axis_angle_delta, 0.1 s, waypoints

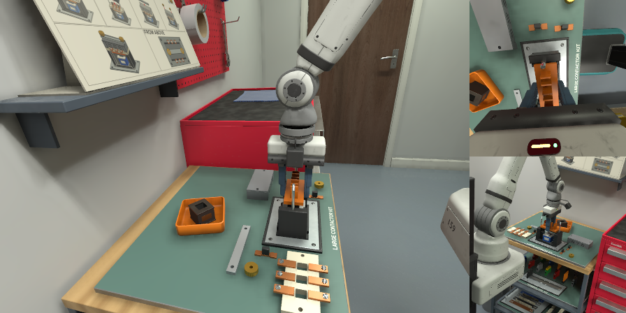R 472 -31 898, 0 0 -100, -100 -5 0, 40. Base. Camera 429 458 1199, 31 -86 -40, -95 -31 -7

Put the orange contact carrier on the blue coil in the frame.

position: 0.0 0.0 -0.6; rotation: 0.08 0.00 -1.00 0.7; gripper: 3.2
